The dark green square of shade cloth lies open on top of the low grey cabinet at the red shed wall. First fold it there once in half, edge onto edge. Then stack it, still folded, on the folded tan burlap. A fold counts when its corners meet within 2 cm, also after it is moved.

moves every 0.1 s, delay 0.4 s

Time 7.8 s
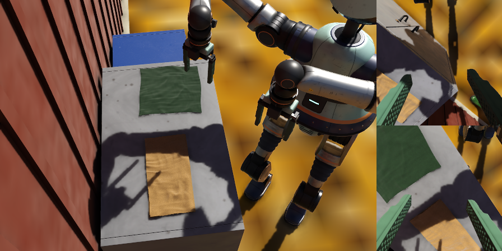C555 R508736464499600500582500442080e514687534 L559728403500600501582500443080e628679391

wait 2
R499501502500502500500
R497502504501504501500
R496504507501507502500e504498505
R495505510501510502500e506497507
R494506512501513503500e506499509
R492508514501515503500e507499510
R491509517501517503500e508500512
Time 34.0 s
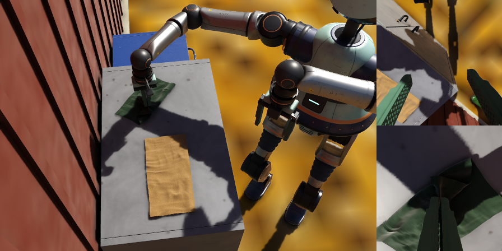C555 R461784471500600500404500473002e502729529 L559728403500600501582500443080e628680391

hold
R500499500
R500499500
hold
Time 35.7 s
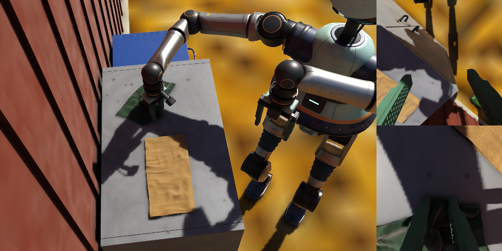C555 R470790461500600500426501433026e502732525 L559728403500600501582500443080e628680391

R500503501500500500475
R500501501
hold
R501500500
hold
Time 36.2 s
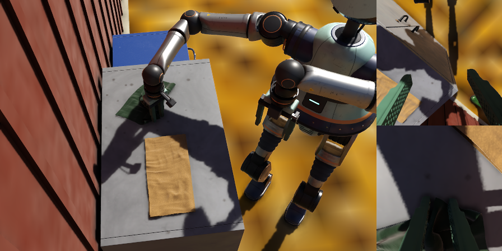C555 R470792461500600500426500433025e502733525 L559728404500600500582500443080e628680391

R500499500
R498492500500502499500
R496484500500504500500
R493480501500507500500
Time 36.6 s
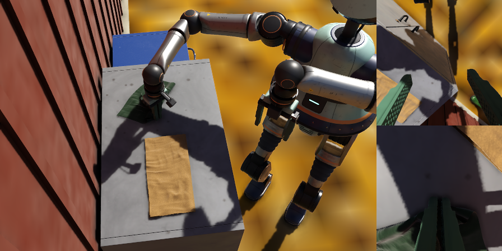C555 R470792461499600500426499433002e502732526 L559728403500600501582500443080e628680391

R489479501500511500500
R486482501500514500500
R486485502501514500500
R491491501501509500500
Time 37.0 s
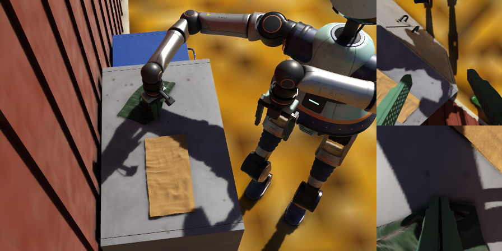C555 R470790461500600500424500435002e502732525 L559728403500600501582500443080e628680391

hold
hold
hold
R490500502500510500500
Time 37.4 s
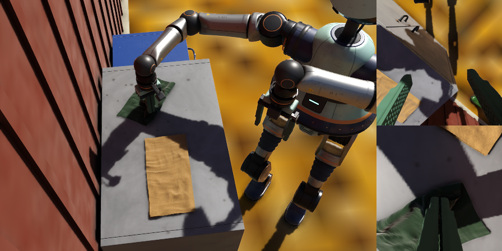C555 R465781462500600500414500448002e501731522 L559728403500600500582500443080e628680391

R479500503500519500500
R474499502500523501500
R474500502500524501500
R475501503500525501500
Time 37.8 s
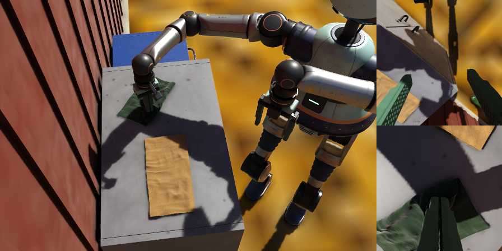C555 R463780462500600500411500454002e500731522 L559728404500600500582500443080e628680391

R475502504500524501500
R475505503500523502500
R475509502499523503500
R478512502499521503500
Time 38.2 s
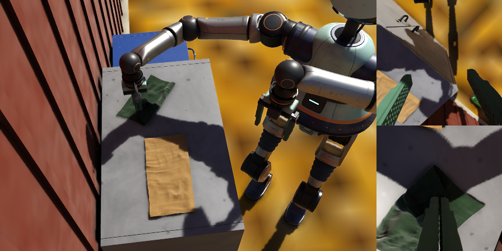C555 R452780463501600500401501488002e499731516 L559728403500600500582500443080e628680391

R482511503499517503500
R490507502500510502500
R496502500
hold
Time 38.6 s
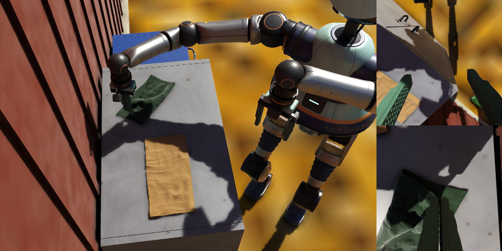C555 R442782464498600499403498523002e499732509 L559728403500600500582500443080e628680391

hold
hold
R495505501499501502500
R490510502498502505500
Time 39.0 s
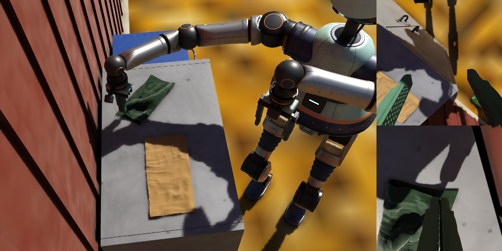C555 R438785465496600499406497534002e499732506 L559728403500600501582500443080e628680391

R488513503498503506500
R489511502498502505524
R493507501
hold
hold
